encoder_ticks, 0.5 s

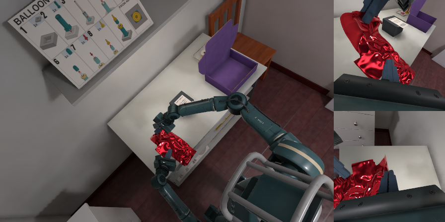R joints 86 16 -98 61 103 -43 -57, 643 8 158, 33 53 -79, 92 0 38, 2. L joints 16 2 -8 99 47 -73 133, 525 43 99, 44 -73 -53, -86 -52 0, 0. Torso joints 382. Base. Camera 162 118 1247, 43 -19 -88, -71 -67 -20
3026,2233,932,2745,3217,1557,1401,2,2229,2070,1957,3170,2584,1213,3564,0,382,0,0,2048

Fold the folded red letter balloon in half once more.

3018,2222,936,2721,3220,1557,1391,0,2242,2060,1952,3143,2577,1227,3558,0,382,0,0,2048
